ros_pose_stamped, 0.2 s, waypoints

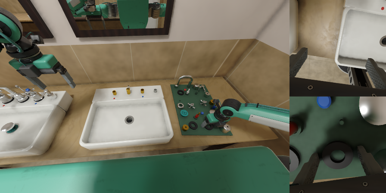R 355 -446 21, 0 -1 -100, 0 -100 1, 72. L 446 332 351, 0 1 -100, 0 -100 -1, 110. Base. Camera 130 -6 630, 63 -5 -77, -8 -100 0
right_pose: {position: {x: 0.3550, y: -0.4463, z: 0.0209}, orientation: {x: 1.000, y: 0.001, z: -0.001, w: 0.004}}
right_gripper: {position: 0.0720}
left_pose: {position: {x: 0.4459, y: 0.3318, z: 0.3508}, orientation: {x: -1.000, y: 0.000, z: 0.001, w: 0.003}}
left_gripper: {position: 0.1100}
base: {forward: 0.0000, left: 0.0000, turn_left: 0.000}

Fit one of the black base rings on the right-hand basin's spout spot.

right_pose: {position: {x: 0.3549, y: -0.4465, z: 0.0204}, orientation: {x: 1.000, y: 0.001, z: -0.001, w: 0.004}}
right_gripper: {position: 0.0338}
left_pose: {position: {x: 0.4460, y: 0.3319, z: 0.3507}, orientation: {x: -1.000, y: 0.000, z: 0.001, w: 0.002}}
base: {forward: -0.0001, left: 0.0001, turn_left: 0.000}
